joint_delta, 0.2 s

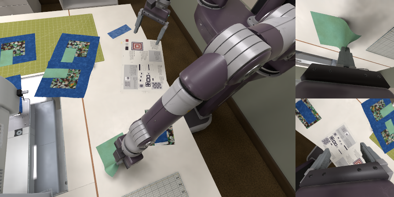R joints -8 -2 39 122 109 7 30, 391 -116 243, 37 17 -91, 74 -65 18, 94. L joints 12 69 8 69 -4 11 5, 627 313 73, 38 9 -92, -23 97 0, 2. Torso joints 760. Camera 602 391 676, -23 -43 -87, -94 32 9

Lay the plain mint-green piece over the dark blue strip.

R500499501500500500500500 L492450501532490517517503
